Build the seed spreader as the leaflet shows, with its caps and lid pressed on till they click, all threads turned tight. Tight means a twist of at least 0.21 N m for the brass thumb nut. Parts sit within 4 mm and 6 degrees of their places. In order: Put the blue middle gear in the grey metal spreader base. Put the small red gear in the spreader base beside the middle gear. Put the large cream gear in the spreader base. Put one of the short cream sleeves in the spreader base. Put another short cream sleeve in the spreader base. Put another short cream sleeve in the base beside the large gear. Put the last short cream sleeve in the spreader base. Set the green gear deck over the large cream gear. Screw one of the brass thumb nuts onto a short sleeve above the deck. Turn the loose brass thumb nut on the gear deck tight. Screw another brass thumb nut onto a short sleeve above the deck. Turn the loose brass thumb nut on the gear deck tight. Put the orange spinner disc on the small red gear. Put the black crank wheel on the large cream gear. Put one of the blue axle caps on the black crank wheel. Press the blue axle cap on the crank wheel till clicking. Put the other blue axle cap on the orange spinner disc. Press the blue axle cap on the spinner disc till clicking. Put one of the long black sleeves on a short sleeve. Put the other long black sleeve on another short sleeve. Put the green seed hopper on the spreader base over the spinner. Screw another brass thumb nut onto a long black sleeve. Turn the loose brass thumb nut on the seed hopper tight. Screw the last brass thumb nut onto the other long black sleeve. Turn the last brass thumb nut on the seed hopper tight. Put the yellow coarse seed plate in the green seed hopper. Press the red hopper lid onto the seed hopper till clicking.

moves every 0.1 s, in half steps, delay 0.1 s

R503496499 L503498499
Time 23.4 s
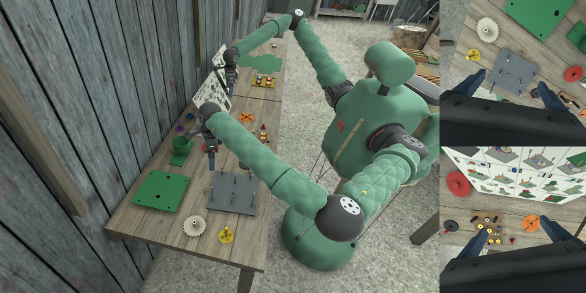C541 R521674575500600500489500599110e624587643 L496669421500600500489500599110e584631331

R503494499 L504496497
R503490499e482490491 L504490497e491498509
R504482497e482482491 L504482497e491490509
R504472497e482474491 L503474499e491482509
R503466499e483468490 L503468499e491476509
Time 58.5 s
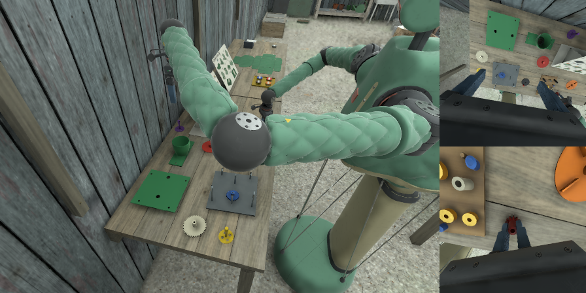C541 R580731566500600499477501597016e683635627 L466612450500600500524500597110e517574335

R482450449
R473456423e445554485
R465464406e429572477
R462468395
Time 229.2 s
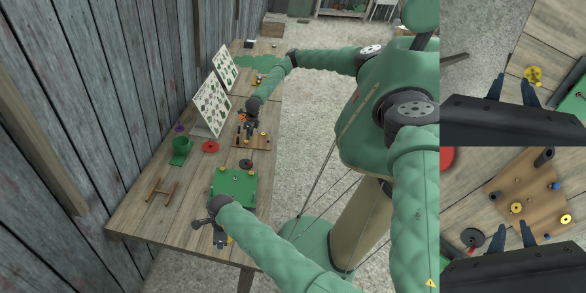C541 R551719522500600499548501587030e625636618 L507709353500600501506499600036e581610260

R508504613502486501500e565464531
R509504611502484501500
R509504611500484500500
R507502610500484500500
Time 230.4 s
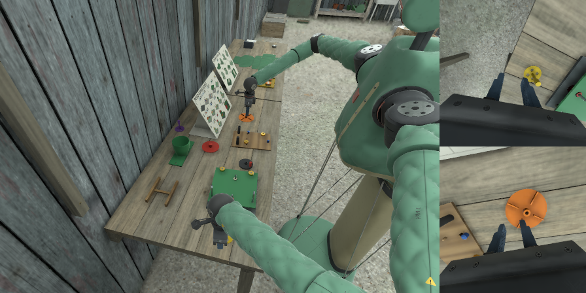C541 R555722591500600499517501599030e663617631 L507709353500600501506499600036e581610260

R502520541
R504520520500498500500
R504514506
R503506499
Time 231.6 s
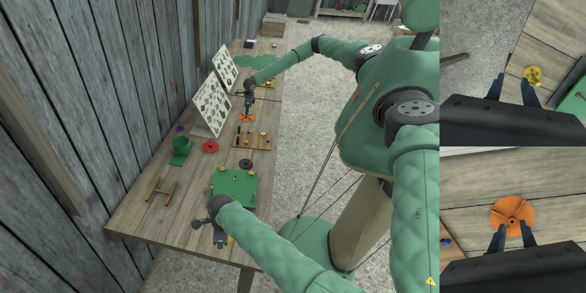C541 R555727598500600500513500599030e665617631 L507709353500600501506499600036e581610260

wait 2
R503508499500494500500
R501520498500488500500
R501526498500488500500
R501526498500492500500
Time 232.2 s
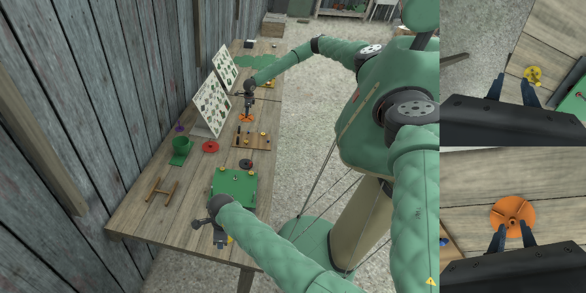C541 R555730598500600500509500600030e664618631 L507709353500600501506499600036e581610260

R503524499
R503516499
R502506501
R502500501
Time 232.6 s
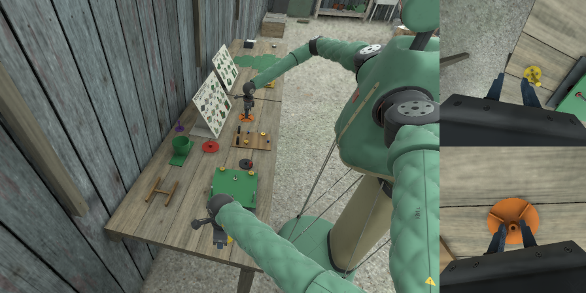C541 R555735598500600500506500600030e662621630 L507709353500600501506499600036e581610260

hold
R503498499502500501470
hold
hold
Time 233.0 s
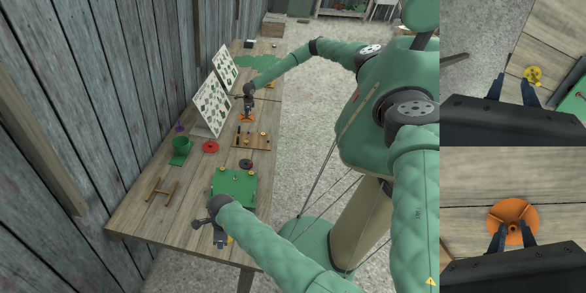C541 R555735598500600500506500600027e662621630 L507709353500600501506499600036e581610260

hold
R500494500
R501480498
R501464494e495488502
R498448477500498500500e490484502
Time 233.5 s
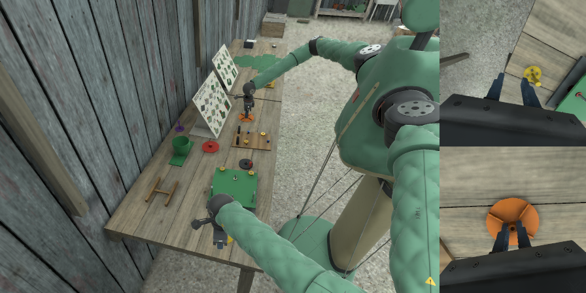C541 R555734598500600500506500600017e662620630 L507709353500600501506499600036e581610260

R494438457500494500500
R489436430500492500500
R485440411498492499500
R484450399498490499500
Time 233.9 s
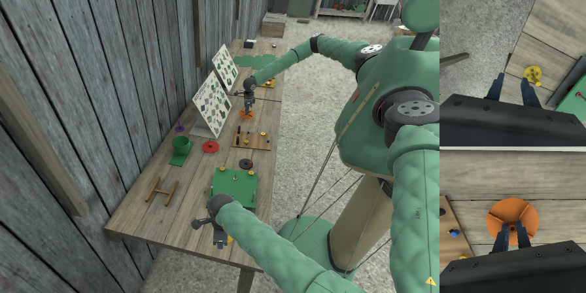C541 R553722589500600500502500600017e662617631 L507709353500600501506499600036e581610260

R482460394500488500500
R480472393500488500500e433518488
R482482389500490500500e422522483
R481490387500490500500e416524480
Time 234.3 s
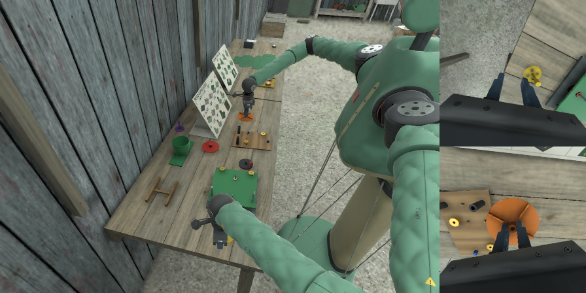C541 R549714567500600500494500600017e652619629 L507709353500600501506499600036e581610260

R483494388500488500500e413530474
R482494389498488499500e414530472
R483494388497488501500e410530466
R482494389499488502500e408532460
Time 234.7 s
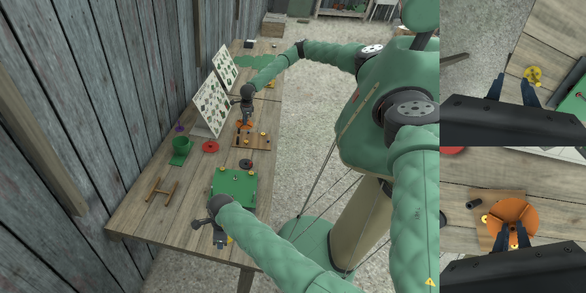C541 R545713543500600500486500599017e636624625 L507709353500600501506499600036e581610260

R482494389500488500500e406532455
R482494389500488500500e406532451
R482494389499488502500e406528446
R483494388499488502500e404528441
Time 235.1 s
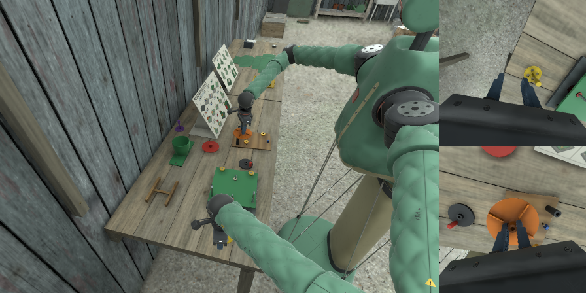C541 R540712519500600500478500597017e617630616 L507709353500600501506499600036e581609260

R482494389500490500500e405528435
R483494392498490499500e409528430
R484494390498488499500e411524426
R483494388499488502500e410524419
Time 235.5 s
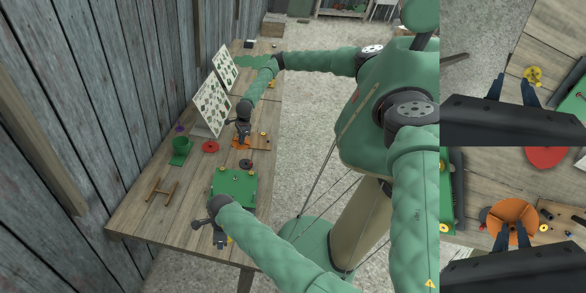C541 R536711496500600500470500595017e598636604 L507709353500600501506499600036e581609260

R481492387499488502500e414524415
R482494389500488500500e418522412
R483494392500488500500e423518410
R482494389499488502500e426518405
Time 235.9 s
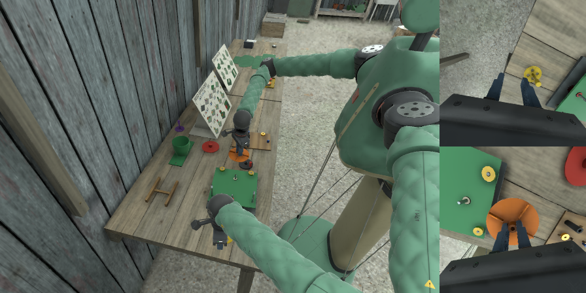C541 R531711472500600500461500592017e581640587 L507709353500600501506499600036e581610260

R482492389499490502500e431516403
R482494389500490500500e435514400
R484494390498488499500e438508397
R483494392497488501500e445510396
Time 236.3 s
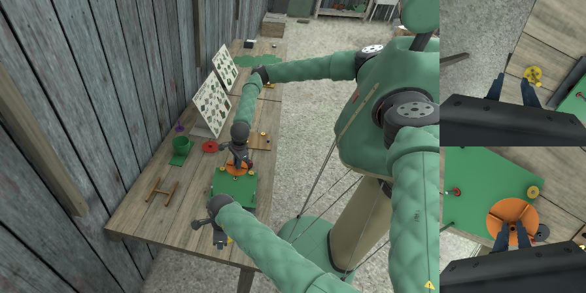C541 R527710447500600500454500589017e566643567 L507709353500600501506499600036e581610260

R482492394499488502500e451510394
R485492402499490502500e457508400
R488494414499492502500e465504410
R490500433499494502500
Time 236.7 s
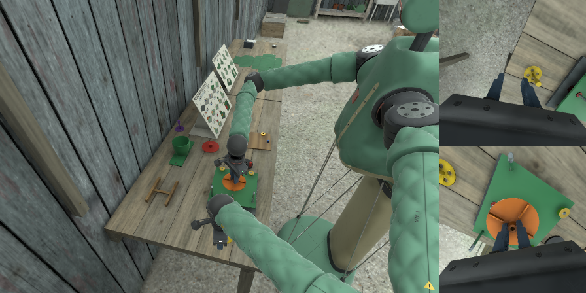C541 R523709424500600500447500585017e555644546 L507709353500600501506499600036e581610260

R493506450500494500500
R498512472
R500512491
R503508499
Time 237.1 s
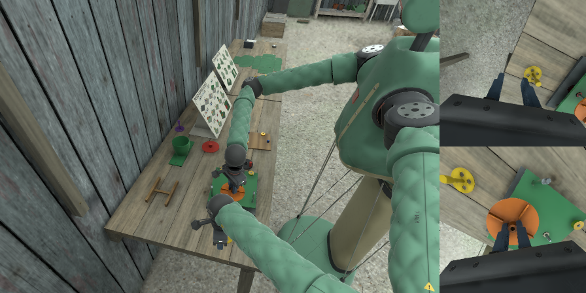C541 R521711413500600500443500582017e552645535 L507709353500600501506499600036e581609260

hold
hold
R502496501
hold
hold
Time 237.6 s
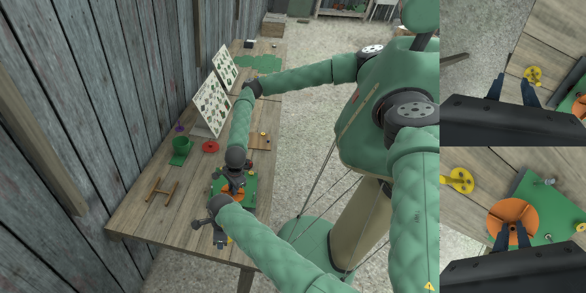C541 R521712412500600500443500582017e552646535 L507709353500600501506499600036e581609260

R503496504
R502496505
hold
hold
hold
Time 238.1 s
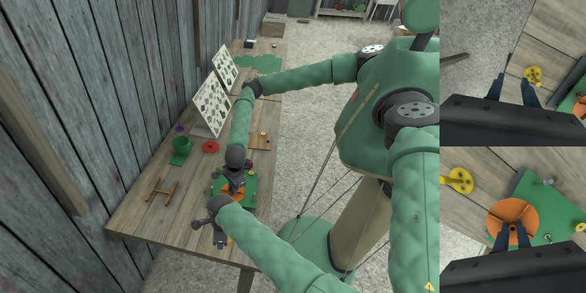C541 R521712413500600500443500582017e552646535 L507709353500600501506499600036e581609260

R502506501
R504514502500498500500
R504516502
R504514502
R502514501
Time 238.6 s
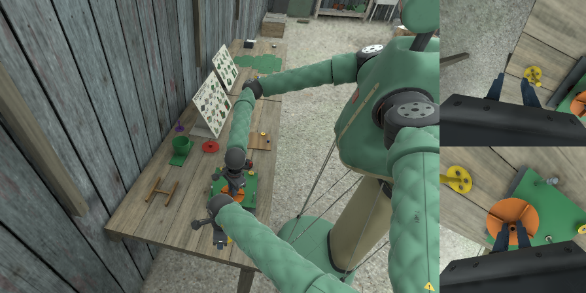C541 R521715413500600500443500582017e553647535 L507709353500600501506499600036e581609260

R502514501
R504520502
R504526502
R502522501
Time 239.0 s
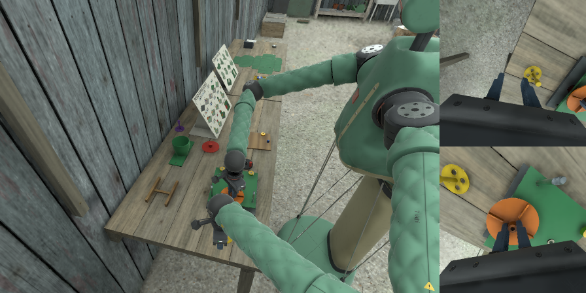C541 R521719413500600500443500582017e553650534 L507709353500600501506499600036e581609260

R502514501
R504506502
hold
hold
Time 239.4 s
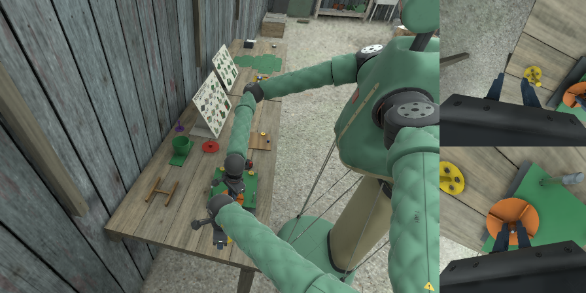C541 R521723413500600500443500582017e554652534 L507709353500600501506499600036e581609260

R502498501500500500513
hold
hold
hold
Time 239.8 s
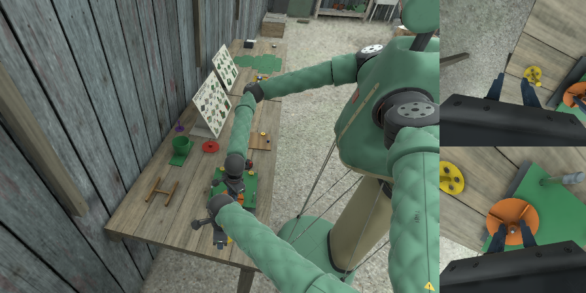C541 R521723413500600500443500582030e554652534 L507709353500600501506499600036e581609260

R502494501
R502480501e492488494
R503462504499500502504
R506448512499504502500
R510442525500510500500
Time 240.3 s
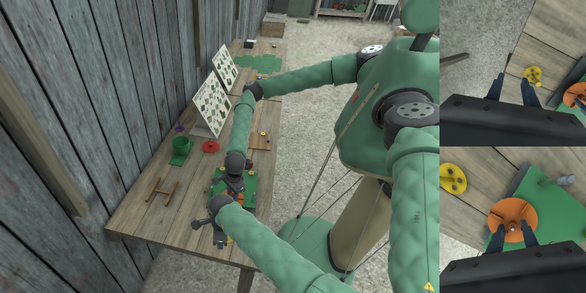C541 R521720413500600500443500582034e553649535 L507709353500600501506499600036e581610260

R521454554500522500500
R530476581500532500500
R537494600500538500500e540508583
R538500605500542500500e546508589
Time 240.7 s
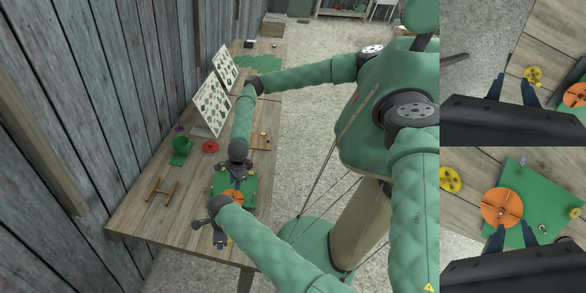C541 R524711423499600500455500590034e557647546 L507709353500600501506499600036e581610260

R538504607500544500500e554512590
R537510604501544498500e561518587
R537516604501542498500e566516585
R537522604500542500500e571516583
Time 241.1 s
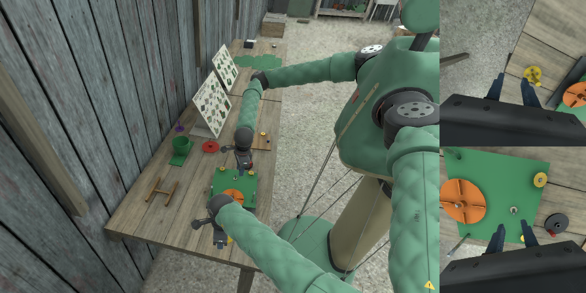C541 R532712446500600500485500599034e569649566 L507709353500600501506499600036e581609260

R537528604500542500500e575516580
R537530600500540500500e574514573
R531526588500536500500e566510561
R527524577500532500500e560508551
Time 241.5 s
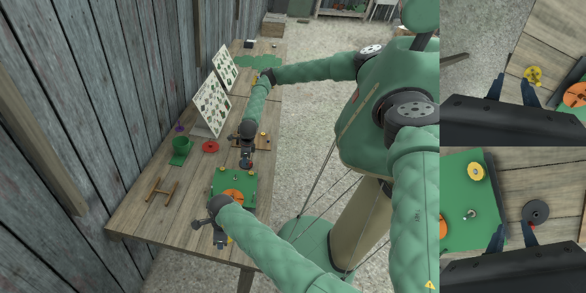C541 R539718467500600500516500599034e585652585 L507709353500600501506499600036e581610260

R522528557500522500500
R514530536500514500500
R507526517
R504518506
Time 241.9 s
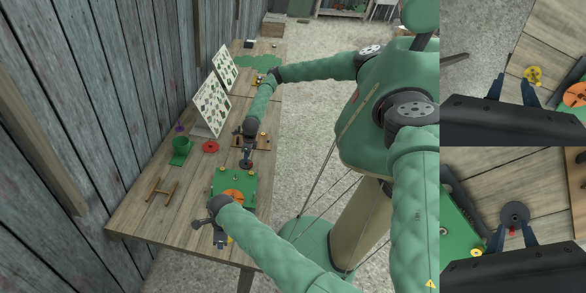C541 R544724480500600500533501594034e596654594 L507709353500600501506499600036e581610260

R502508501
hold
hold
hold
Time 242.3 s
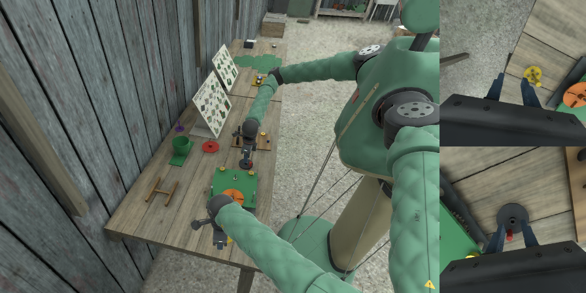C541 R544727480500600500534500594034e598655594 L507709353500600501506499600036e581610260

R502506501500502500500
R502516501
R502522501500502500500
R502524501
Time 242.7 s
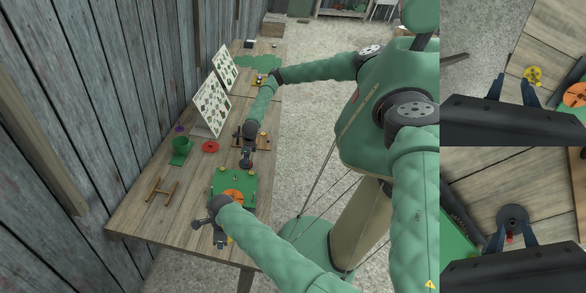C541 R544730480500600500535500594034e598656593 L507709353500600501506499600036e581610260

R502520501
R502514501500500500466
hold
R504500502
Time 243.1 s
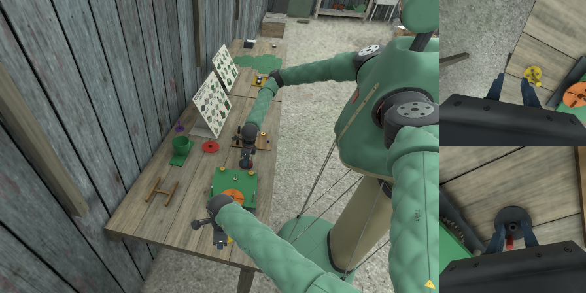C541 R544734480500600500535500594032e598659592 L507709353500600501506499600036e581610260

hold
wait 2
R502496501
R500484500
R499468497500494500500e484482497
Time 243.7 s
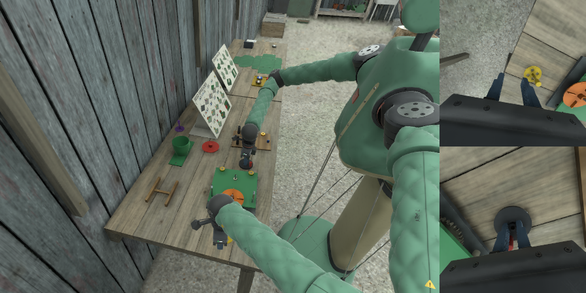C541 R544734480500600500535500594016e599659593 L507709353500600501506499600036e581610260

R496454489500480500500e470472492
R492446479500462500500e460468487
R489452472500450500500e454468480
R487460467500444500500e450468474
